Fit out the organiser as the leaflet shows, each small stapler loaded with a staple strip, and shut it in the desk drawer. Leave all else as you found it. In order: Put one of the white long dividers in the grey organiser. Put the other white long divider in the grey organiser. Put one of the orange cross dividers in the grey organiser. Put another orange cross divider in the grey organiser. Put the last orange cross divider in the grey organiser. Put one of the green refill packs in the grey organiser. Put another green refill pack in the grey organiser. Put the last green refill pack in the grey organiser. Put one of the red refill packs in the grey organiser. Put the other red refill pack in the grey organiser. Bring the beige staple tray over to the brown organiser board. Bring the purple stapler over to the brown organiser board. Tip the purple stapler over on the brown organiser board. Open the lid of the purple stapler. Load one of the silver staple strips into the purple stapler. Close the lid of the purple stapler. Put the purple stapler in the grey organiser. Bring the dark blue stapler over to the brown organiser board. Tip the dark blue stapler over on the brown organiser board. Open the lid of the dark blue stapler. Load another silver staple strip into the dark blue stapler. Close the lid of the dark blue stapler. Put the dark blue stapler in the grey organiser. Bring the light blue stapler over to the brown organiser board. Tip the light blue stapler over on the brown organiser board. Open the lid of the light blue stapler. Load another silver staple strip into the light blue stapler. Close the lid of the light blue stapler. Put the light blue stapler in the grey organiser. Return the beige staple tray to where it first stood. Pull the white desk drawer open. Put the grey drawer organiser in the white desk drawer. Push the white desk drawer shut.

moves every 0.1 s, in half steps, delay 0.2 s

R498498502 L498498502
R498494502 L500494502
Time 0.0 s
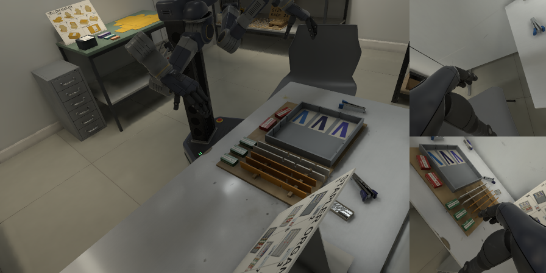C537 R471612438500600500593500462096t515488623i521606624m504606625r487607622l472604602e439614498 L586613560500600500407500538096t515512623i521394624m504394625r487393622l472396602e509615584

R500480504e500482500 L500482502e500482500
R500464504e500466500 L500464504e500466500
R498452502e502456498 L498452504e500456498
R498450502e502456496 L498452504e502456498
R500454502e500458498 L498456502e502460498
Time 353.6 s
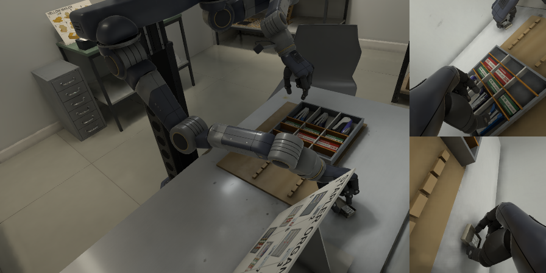C537 R565655365525587456587500549016t515525625i515568626m507543567r490541559l478541554e468620414 L558624458500600500441500581026t515481624i515425625m506456574r490459566l478461559e570564553

Rt500498500i501502500r500499500
Rt500497500i501503500
Rt500496500i500504500
Rt500495499i500506499m500500503r500500502l500499502
Ri500504499m500500505l501498503
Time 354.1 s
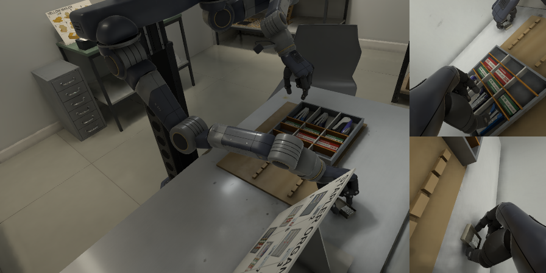C537 R565655366525587456587500549022t515521625i516572626m507543567r490540559l478541554e468620414 L558624458500600500441500581026t515481624i515425625m506456574r490459566l478461559e570564553

Rt500499500m500500506
Rr500500502l501499502
R498494500i500499500l500500502
R498470500m500500501r500500502
R498448500r500500502
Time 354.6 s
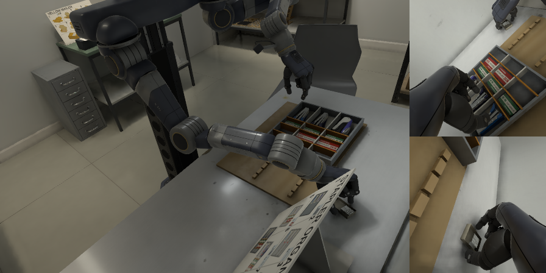C537 R565655366525587457587500549026t515518625i516576625m507543573r491540563l479538557e468620414 L558624458500600500441500581026t515481624i515425625m506456574r490459566l478461559e570564553

R496460502l500500501
Rr499500502l500500501
R498500500
Rr500500501
R496492504
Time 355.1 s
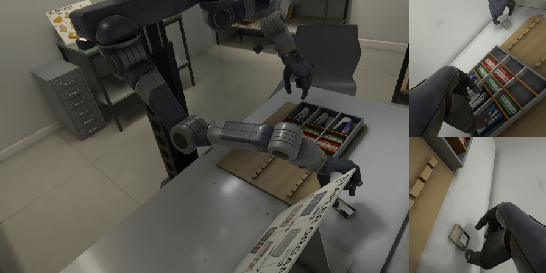C537 R565648365525586456587500549026t515518625i516575625m507543574r490540565l479539559e468618413 L558624458500600500441500581026t515481624i515425625m506456574r490459566l478461559e570564553

R478460516502502500500
R458432531506508502500
R440440539516526502500
R429464543528544504500
R423476545534550504500
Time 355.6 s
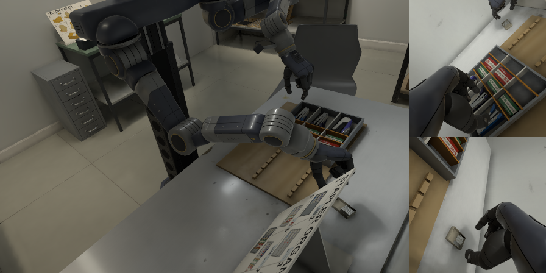C537 R557637371521589459591498541026t515518625i516575625m507543574r490540566l479539559e465623415 L558623458500600500441500581026t515481624i515425625m506456574r490459566l478461559e570564553

R417480547536552504500
R413482547536552504500
R413480547534552506500
R413482549534552506500
R419484545534550504500
